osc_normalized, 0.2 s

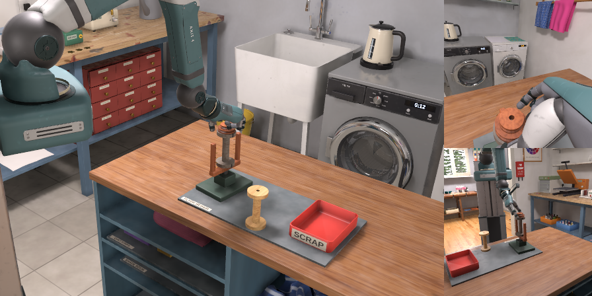R 608 174 217, 23 53 -81, 92 -40 0, 46, tips 15 5 125, 15 88 126, 6 44 74. Camera -129 -1059 867, 45 77 -45, 87 -49 3

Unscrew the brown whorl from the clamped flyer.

[0.000, 0.000, 0.000, 0.000, 0.000, 0.000, 0.17, 0.000, 0.025, 0.000, -0.001, -0.023, 0.001, 0.000, 0.000, 0.000]
